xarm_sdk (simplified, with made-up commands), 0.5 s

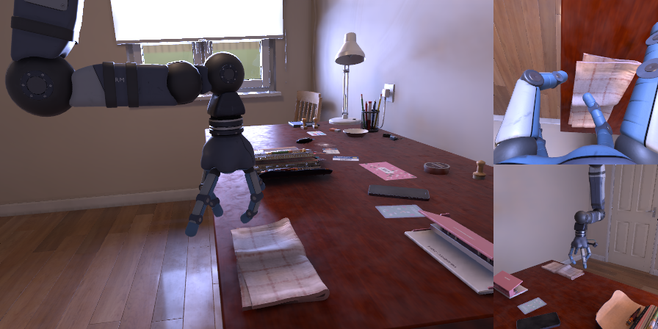R 156 55 822, 0 0 -100, 86 -51 0, 42, tips 0 -29 147, 115 0 129, 0 29 147, -114 0 130. Base. Camera 201 -541 1085, -2 96 -28, 100 1 -4
arm.set_servo_cartesian([156.3, 55.2, 822.1, 179.9, 0.2, 59.2])
arm.set_gripper_position(236)
arm.move_thumb(0.0, -28.8, 146.8)
arm.move_index(114.8, 0.0, 128.9)
arm.move_middle(-0.3, 29.0, 146.6)
arm.move_ring(-114.0, 0.0, 129.6)
base.move(0.0, 0.0, 0.0)

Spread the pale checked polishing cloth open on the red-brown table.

arm.set_servo_cartesian([161.2, 67.0, 805.9, 180.0, 0.1, 57.4])
arm.move_thumb(0.0, -28.7, 146.7)
arm.move_index(114.3, 0.0, 129.5)
arm.move_middle(-0.3, 28.8, 146.6)
arm.move_ring(-114.0, 0.0, 129.7)
base.move(0.0, 0.1, 0.0)
